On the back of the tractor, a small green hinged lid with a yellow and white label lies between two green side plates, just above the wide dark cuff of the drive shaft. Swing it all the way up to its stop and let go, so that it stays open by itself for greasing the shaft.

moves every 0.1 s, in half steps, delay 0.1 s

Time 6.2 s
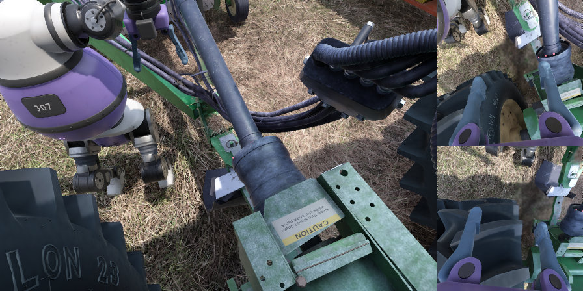C554 R369571341500600500599500513100e291530351 L458592377500600500599500514100e475547454

hold
L504502498497504494500
L510504495494508489500
L521512492490514482500
L534522488485518475500
L546536483485520472500
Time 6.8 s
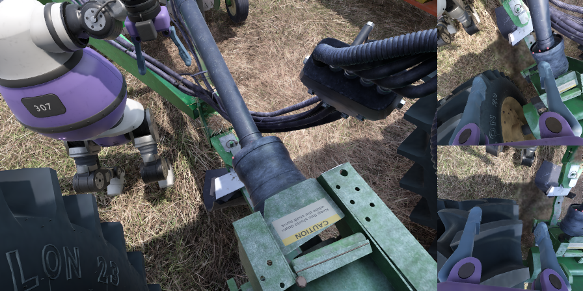C554 R369571341500600500599500513100e291530351 L461594375510599494599490506100e476548455

L559546476485520469500
L565556463485520469500
L569562453486520468500
L569564442486520468500
L566560430488520469500
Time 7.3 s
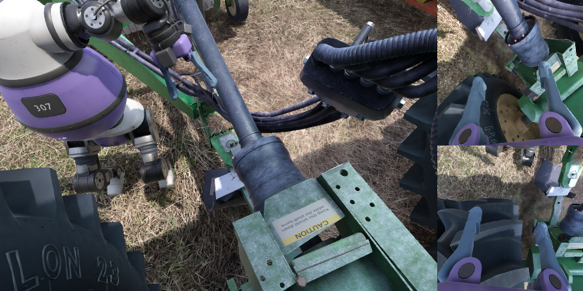C554 R370571341500600500599500513100e291530351 L478608366535591476592462490100e478554457

L560556422488518469500
L557554416488518466500
L553552412488518466500
L550552410488518466500
L550550410488518466500
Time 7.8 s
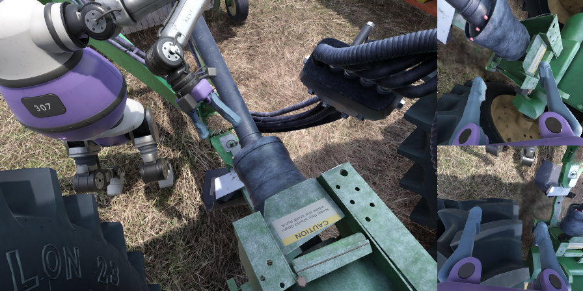C554 R369571341500600500599500513100e291530351 L494623343554574460574436480100e486566443

L549550411488516466500
L549548417489516465500
L547548424491516463500
L539538441491512469500
L527526462494508478500
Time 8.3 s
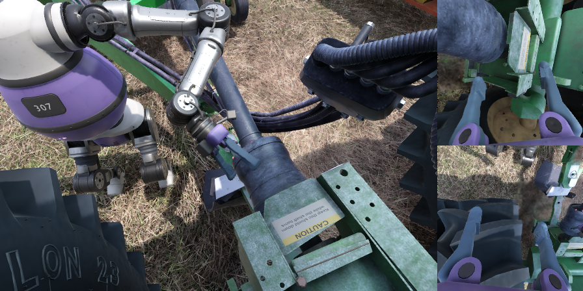C554 R370571341500600500599500513100e291530351 L507636321566551444547414477100e490597430

L515514481497506486500
L506506494497502494500
L503502500
hold
hold
L503502500499500499500
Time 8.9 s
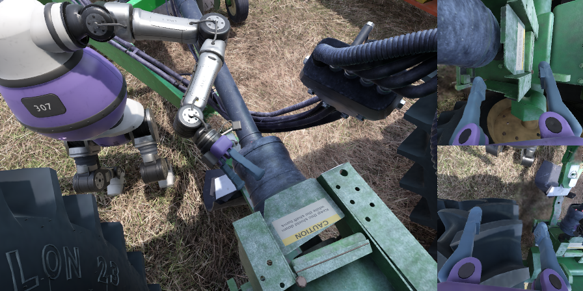C554 R370571341500600500599500513100e291530351 L509639317568543441538410479100e488604428

L512510490494500494500
L526520478490500488500
L537528466484500482500
L546528461481500479500
L546522461482500478500
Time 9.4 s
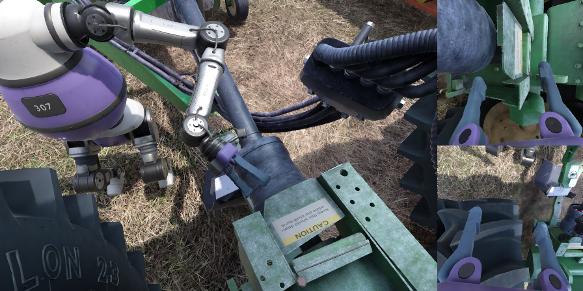C554 R370571341500600500599500513100e291530351 L515642313571533438531406486100e487611425

L543514463485500481500
L535506469491500489500
L525498477
L512488490
L503476500
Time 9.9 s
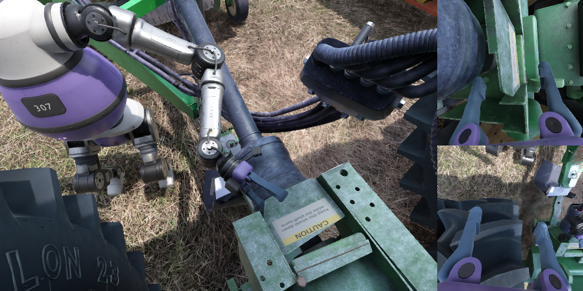C554 R370571341500600500599500513100e291530351 L525646304575517436518402495100e482622418

L499460504
L499450504
L500444503
L501440499
L504428493
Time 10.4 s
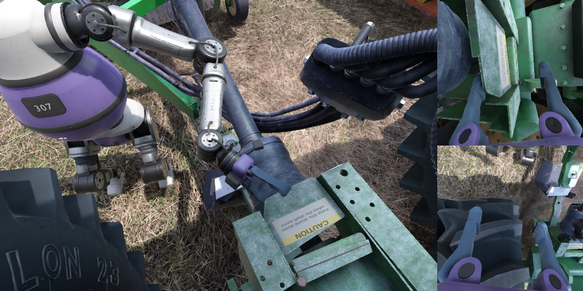C554 R370571341500600500599500513100e291530351 L525637304575518436519402495100e484617419

L507432487
L511434480e505480483
L513436474e501488476
L516440468
L517448464
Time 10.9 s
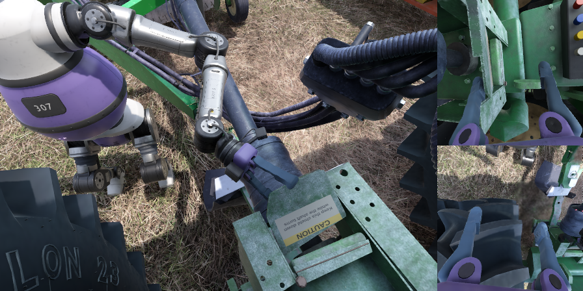C554 R370571341500600500599500513100e291530351 L526624302574518436518402494100e485612417

L519454463
L517462464
L515472470
L512480476
L509486481
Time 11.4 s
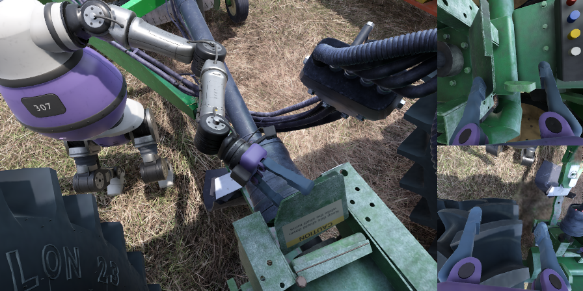C554 R370571341500600500599500513100e291530351 L530613294574519436519402493100e484613408

L508490486
hold
L507488487491500497500
hold
hold
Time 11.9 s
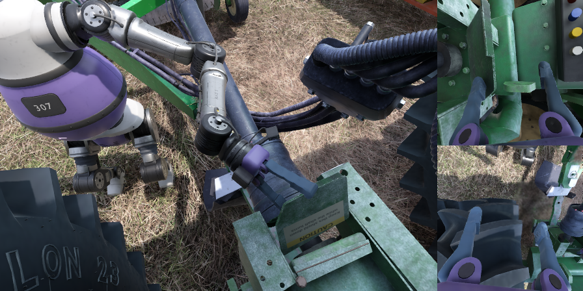C554 R369571341500600500599500513100e291530351 L530612292574520436520402492100e483613407

L492488500
L475488515
L447492541
L427500563
L420502570
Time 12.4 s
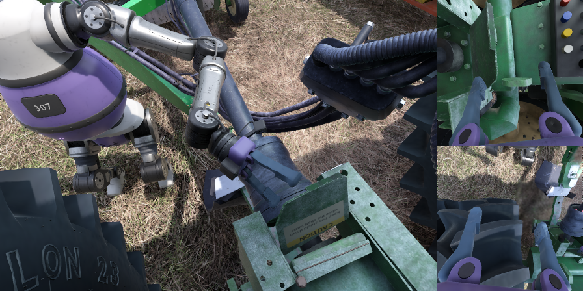C554 R369571341500600500599500513100e291530351 L524611297574517435519402495100e485612412

L423502567
L442500550
L465502531
L485504513
L496502504
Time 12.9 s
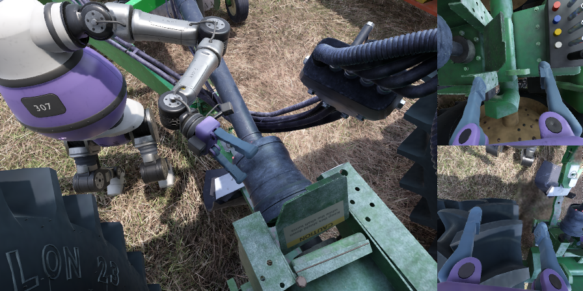C554 R370571341500600500599500513100e291530351 L507611312574516435518402496100e488604424

hold
hold
hold
hold
hold
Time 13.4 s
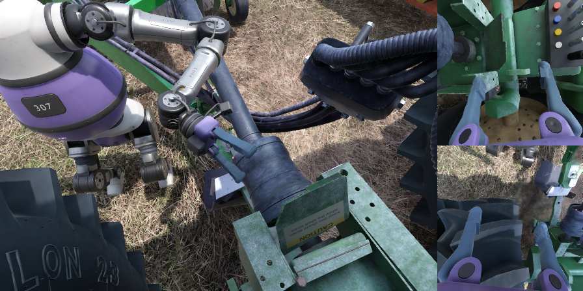C554 R370571341500600500599500513100e291530351 L506611312575517435518402496100e488604425

hold
hold
hold
hold
hold
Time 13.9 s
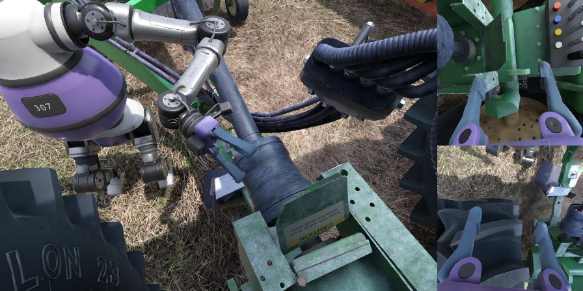C554 R370571341500600500599500513100e291530351 L506611312575517435518402496100e488604425

done
